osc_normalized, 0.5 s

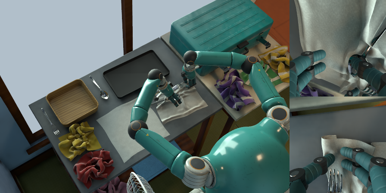R 588 -121 798, -2 -6 -100, -100 2 2, 9, tips 0 -13 146, 12 12 146, -12 13 147. L 526 11 811, -31 -37 -87, 94 -2 -33, 41, tips 0 30 146, 12 -27 147, -12 -27 147. Base. Camera -211 707 2466, 43 -29 -85, -53 -85 2

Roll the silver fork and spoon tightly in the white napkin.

[-0.015, 0.035, 0.183, 0.000, 0.000, 0.000, 0.75, 0.000, 0.000, 0.000, 0.000, 0.000, 0.000, 0.000, 0.000, 0.000, 0.022, 0.041, 0.162, 0.030, -0.059, -0.006, 0.36, 0.000, -0.012, -0.002, 0.000, 0.000, 0.000, 0.000, 0.000, 0.000, 0.000, 0.000, 0.000]
